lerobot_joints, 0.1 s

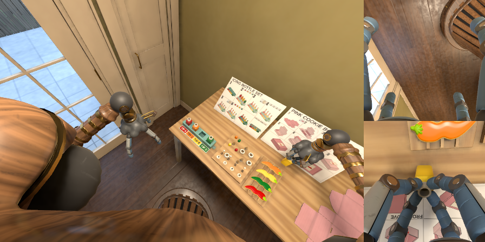R joints 85 57 -96 92 57 -86 -2, 570 -575 101, 0 0 -100, 98 20 0, 18, tips 0 -19 178, 20 0 178, 0 19 179, -18 0 179. L joints -82 -52 78 147 58 -115 136, 365 338 269, -1 0 -100, 0 -100 0, 195, tips 0 110 179, 110 0 179, 0 -110 179, -110 0 179. Torso joints 522. Base. Camera 103 19 935, 53 16 -83, 29 -96 0
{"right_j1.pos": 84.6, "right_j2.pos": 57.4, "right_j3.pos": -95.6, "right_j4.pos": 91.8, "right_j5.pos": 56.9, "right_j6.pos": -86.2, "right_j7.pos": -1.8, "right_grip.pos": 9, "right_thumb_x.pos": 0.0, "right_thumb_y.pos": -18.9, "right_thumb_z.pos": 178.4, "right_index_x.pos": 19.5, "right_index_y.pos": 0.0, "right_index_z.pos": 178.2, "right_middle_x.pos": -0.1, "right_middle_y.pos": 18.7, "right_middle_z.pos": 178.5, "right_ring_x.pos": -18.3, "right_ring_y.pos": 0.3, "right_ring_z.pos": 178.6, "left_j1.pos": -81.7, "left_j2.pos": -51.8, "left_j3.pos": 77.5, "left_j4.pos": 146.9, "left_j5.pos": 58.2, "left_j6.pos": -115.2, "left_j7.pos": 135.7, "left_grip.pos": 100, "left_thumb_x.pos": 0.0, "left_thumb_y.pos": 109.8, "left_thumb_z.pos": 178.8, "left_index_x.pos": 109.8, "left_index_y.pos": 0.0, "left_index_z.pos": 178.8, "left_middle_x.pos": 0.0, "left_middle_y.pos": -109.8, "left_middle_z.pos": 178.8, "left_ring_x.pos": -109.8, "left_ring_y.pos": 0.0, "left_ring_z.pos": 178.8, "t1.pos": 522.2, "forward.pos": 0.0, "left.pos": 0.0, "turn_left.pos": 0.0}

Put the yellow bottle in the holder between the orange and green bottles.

{"right_j1.pos": 83.9, "right_j2.pos": 57.7, "right_j3.pos": -95.8, "right_j4.pos": 96.0, "right_j5.pos": 57.0, "right_j6.pos": -88.3, "right_j7.pos": 2.4, "right_grip.pos": 2, "right_thumb_x.pos": 0.0, "right_thumb_y.pos": -4.1, "right_thumb_z.pos": 170.6, "right_index_x.pos": -2.1, "right_index_y.pos": 0.0, "right_index_z.pos": 165.4, "right_middle_x.pos": -0.1, "right_middle_y.pos": -3.3, "right_middle_z.pos": 165.6, "right_ring_x.pos": 2.7, "right_ring_y.pos": 0.3, "right_ring_z.pos": 165.6, "left_j1.pos": -81.6, "left_j2.pos": -51.8, "left_j3.pos": 77.3, "left_j4.pos": 146.8, "left_j5.pos": 58.0, "left_j6.pos": -115.1, "left_j7.pos": 135.6, "left_grip.pos": 100, "left_thumb_x.pos": 0.0, "left_thumb_y.pos": 109.8, "left_thumb_z.pos": 178.8, "left_index_x.pos": 109.8, "left_index_y.pos": 0.0, "left_index_z.pos": 178.8, "left_middle_x.pos": 0.0, "left_middle_y.pos": -109.8, "left_middle_z.pos": 178.8, "left_ring_x.pos": -109.8, "left_ring_y.pos": 0.0, "left_ring_z.pos": 178.8, "t1.pos": 523.3, "forward.pos": -0.2, "left.pos": 0.0, "turn_left.pos": 0.0}
